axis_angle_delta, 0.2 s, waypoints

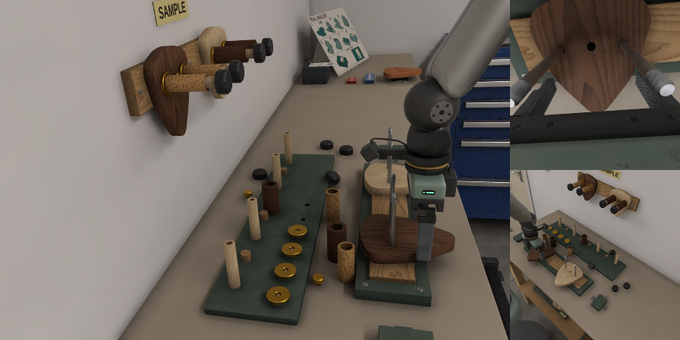R 352 107 55, 0 0 -100, 0 -100 0, 110. Base. Camera 430 763 482, 27 -87 -42, -96 -26 -9

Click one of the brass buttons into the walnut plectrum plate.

position: -0.6 0.2 1.9; rotation: -0.25 0.91 -0.33 0.8
base: 0.0 0.0 0.0
